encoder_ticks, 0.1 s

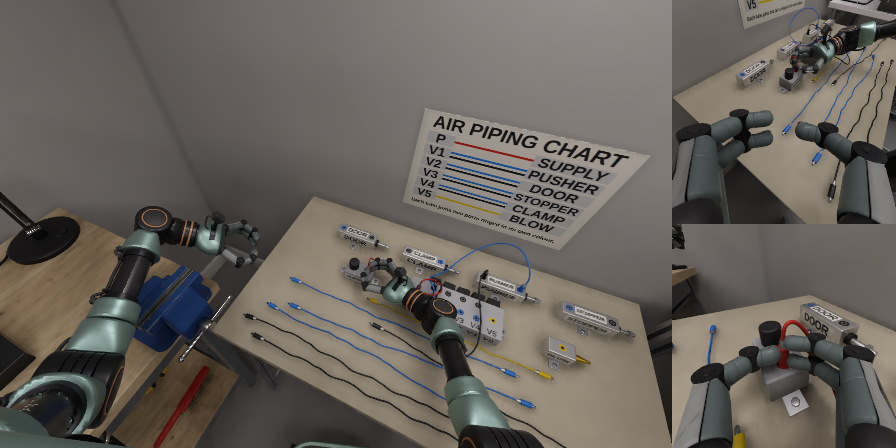R joints 11 -3 56 93 -45 -21, 597 -37 57, 66 72 -20, 74 -67 1, 3, tips 0 -12 130, 12 8 131, -12 10 132. L joints 19 28 72 85 -85 6, 556 251 172, 23 -83 -51, -96 -27 0, 21, tips 0 20 130, 12 -18 131, -12 -18 130. Torso joints 810. Base. Camera 129 9 770, 66 6 -75, 10 -100 0
2175,2009,2690,3103,1539,1813,3,0,-12,130,12,8,131,-12,10,132,2262,2364,2871,3019,1077,2120,21,0,20,130,12,-18,131,-12,-18,130,810,0,0,2048

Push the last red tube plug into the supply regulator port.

2175,2010,2679,3104,1540,1809,18,0,-20,129,12,19,130,-12,18,130,2264,2364,2870,3018,1077,2121,21,0,20,130,12,-18,131,-12,-18,131,810,0,0,2048
